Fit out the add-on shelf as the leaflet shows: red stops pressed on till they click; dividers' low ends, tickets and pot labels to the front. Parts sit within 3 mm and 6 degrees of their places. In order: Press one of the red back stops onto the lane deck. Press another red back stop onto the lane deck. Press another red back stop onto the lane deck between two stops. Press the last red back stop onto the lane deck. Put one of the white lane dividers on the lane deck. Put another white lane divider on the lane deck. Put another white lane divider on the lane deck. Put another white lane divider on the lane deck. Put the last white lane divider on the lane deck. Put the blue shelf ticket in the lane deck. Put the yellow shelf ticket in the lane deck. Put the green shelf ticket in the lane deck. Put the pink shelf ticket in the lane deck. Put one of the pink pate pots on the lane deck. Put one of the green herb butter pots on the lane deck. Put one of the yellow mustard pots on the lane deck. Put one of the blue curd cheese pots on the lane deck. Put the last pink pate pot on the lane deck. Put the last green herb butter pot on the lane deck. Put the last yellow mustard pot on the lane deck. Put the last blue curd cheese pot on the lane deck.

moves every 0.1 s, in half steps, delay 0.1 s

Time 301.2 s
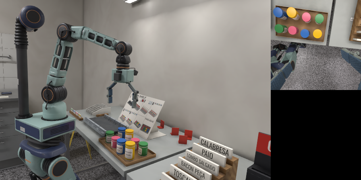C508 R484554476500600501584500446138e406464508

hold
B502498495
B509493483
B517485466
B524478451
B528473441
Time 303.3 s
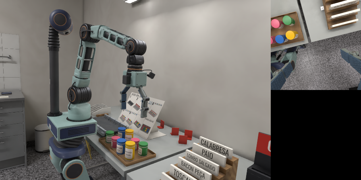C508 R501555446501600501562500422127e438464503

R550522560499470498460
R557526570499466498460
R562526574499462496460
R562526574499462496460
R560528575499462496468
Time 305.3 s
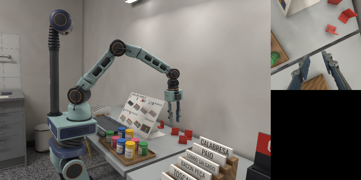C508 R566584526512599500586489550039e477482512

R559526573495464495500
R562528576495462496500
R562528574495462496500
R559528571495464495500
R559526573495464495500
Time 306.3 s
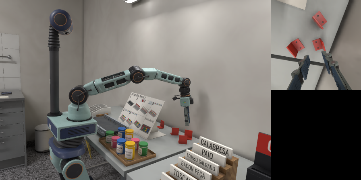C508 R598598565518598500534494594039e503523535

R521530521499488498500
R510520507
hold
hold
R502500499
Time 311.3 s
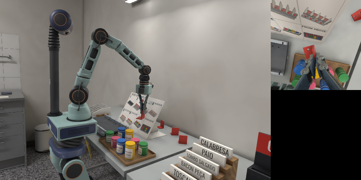C508 R511581557501600500583499444003e443464526

R418516564501564502500
R423518568501564502500
R424522572502566501500
R425524574502566501500
R429526576502564501500
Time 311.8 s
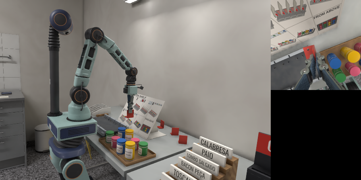C508 R489586576501600500535499406003e436463530

R428528577501566502500
R430528578501564502500
R428528579502566501500
R428528577502566501500
R428528577504566501500
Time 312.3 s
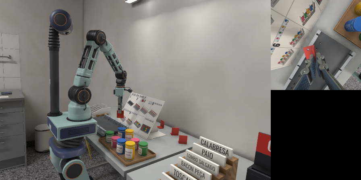C508 R469594597500600499474499403003e438465541

R430528578504566501500
R430528578502566501500
R431528574502564501500
R437526569502558501500e493522554
R457522548502540501500
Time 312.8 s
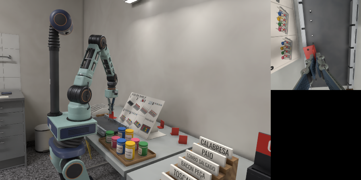C508 R450602617500600499425500434003e436471556

R476518526502524501500
R491510510
hold
hold
R493504496501500502500
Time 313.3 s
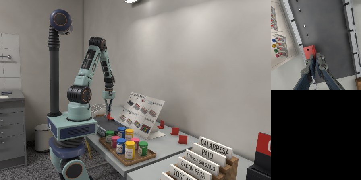C508 R447604621500600500418500443003e435472560

R485510494
R489516495
R496520499
R500522500
R501524498
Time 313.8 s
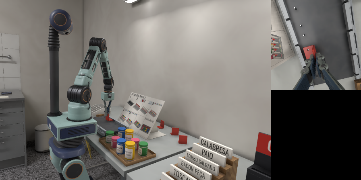C508 R445609620499600501418500442003e436473562

R501524498
R502528499
R502536499
R502544499
hold
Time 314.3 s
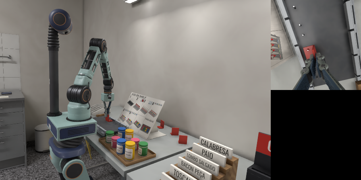C508 R445609620500600501418500442003e436474563

hold
R502532499
R502520499
R502504499
R502490499
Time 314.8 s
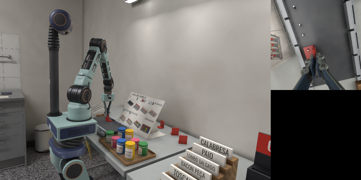C508 R445609620499600501418500442003e436474562

R502476499
R502466499
R501476498
hold
hold
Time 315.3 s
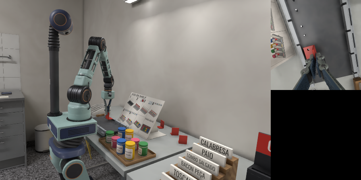C508 R445605620499600501418500443003e435472559

hold
R500508500500498500500
R499518502501498498500
R499524502
R500524500
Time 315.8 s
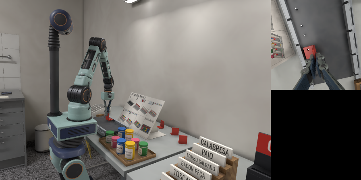C508 R445608620500600501419500442003e435473561

R501524498
R501524498
R502532499
R502540499
hold
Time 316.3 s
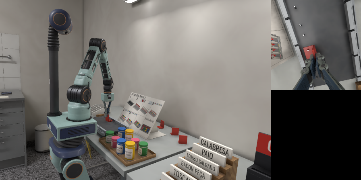C508 R445609620500600501419501442003e435474563

hold
R501518498
R501500498
R501496498
hold
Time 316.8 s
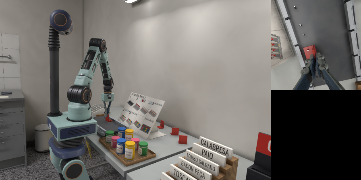C508 R445609620500600501419501442003e435473562

hold
R502496499500500500512
hold
hold
hold
hold
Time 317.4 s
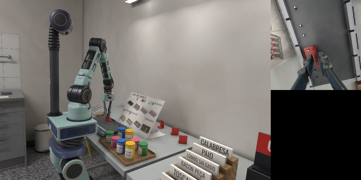C508 R445609620500600501419501442018e435473562

hold
R498492499
R500478500
R509460498500496500500
R527448493500490500500
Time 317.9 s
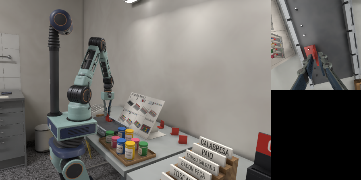C508 R445604620500600501419501441018e434471559

R550440485500482500522
R571440478500474500500
R582442475498468499500
R586442476498466499500
R588440477500466500500
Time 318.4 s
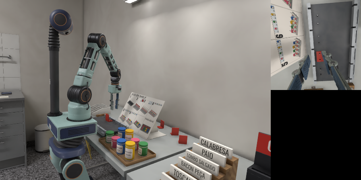C508 R464587614500600501437501422040e437467547

R584442474500468500500
R586440474499468498500
R586442476499468498500
R588442477498466499500
R588444475498466499500
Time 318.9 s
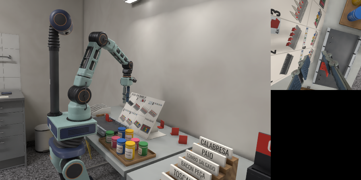C508 R488570608499600501464501407040e441466542

R590448476498468499500
R592450476500470500500
R593454479501472498500
R593458479499472498500
R595464479498474499500e557526506
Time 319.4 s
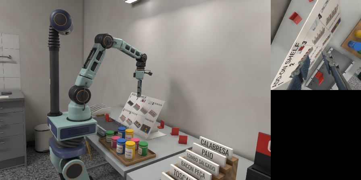C508 R513557602499600501492501400040e451470542

R603472481500476500500
R604482484500480500500
R606490486501482498500
R603504488501484498500
R597520482501488498500
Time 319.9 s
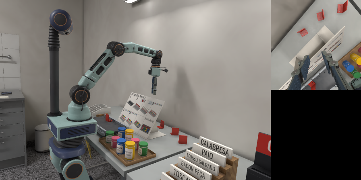C508 R542552597499600501511501401040e471483546

R588542477501492498500
R572566473499494498500
R563580470
R559582469500498500500
R559582467
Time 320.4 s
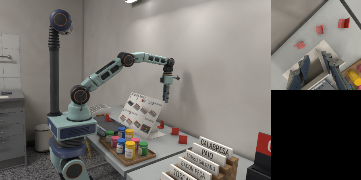C508 R562569590498600500517501401040e486498547

R561584467501498498500
R558580471
R554578470
R547564474501498498500
R532544482
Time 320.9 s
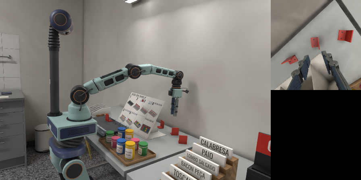C508 R577591581499600501518501402040e498516546

R517522492
R507508498
hold
hold
hold
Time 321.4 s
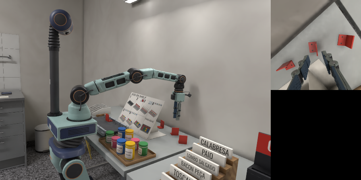C508 R579594580499600501519501402040e499520546

hold
hold
R499500502
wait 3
R500516500499504502480
R501536498499510502500
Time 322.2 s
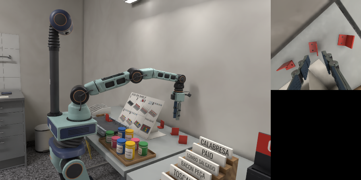C508 R579594580499600501518501402040e499521546

R501560496500516500500
R502574494500520500500
R501576496500516500500
R501572498500508500500
R501556498
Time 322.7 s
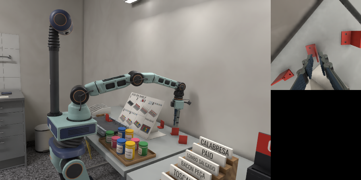C508 R580612580498600500505501400020e501527546

R500538500
R500520500
R500506500
hold
R500500500500500500480
hold
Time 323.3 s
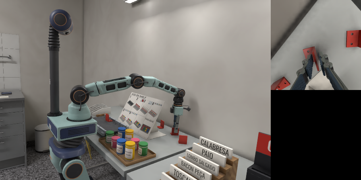C508 R580619579499600501504501400020e502529546

hold
hold
hold
hold
hold
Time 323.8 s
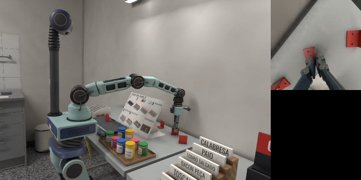C508 R580619579498600500504501400003e502529546

hold
R500484500
R501466498500502500500
R501440490500508500500
R502422480500516500500
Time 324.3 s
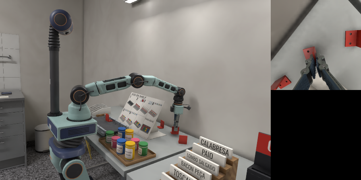C508 R580614579499600500503501400003e501525546

R500410469500524500500
R495410457498528499500
R478420444498532501500
R461434433499536502500e461406456
R444450426500534500500
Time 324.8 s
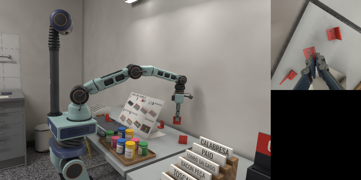C508 R577591567499600500477500403003e494504538

R436464426499532502500
R427474426499532502500
R421480432499530502500
R412486442499528502500
R406492457499524502500
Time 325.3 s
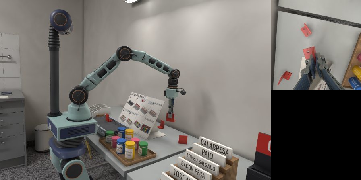C508 R558582548500600501448501414003e475481528

R400500470498520501500
R397506483497518503500
R398514509499516504500
R404522531499512502500
R412526548499510502500
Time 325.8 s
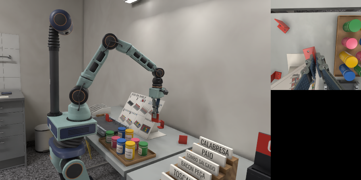C508 R530584544500600500434500425003e456469527

R415528557499510502500
R419528560499508502500
R419528560500508500500
R419528560502508501500
R419528560502508501500
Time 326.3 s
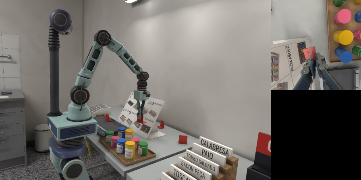C508 R507592559500600499427499431003e446465531

R419528560501510502500
R419528560501510502500
R417530560500508500500
R419528558500508500500
R419528558502510501500
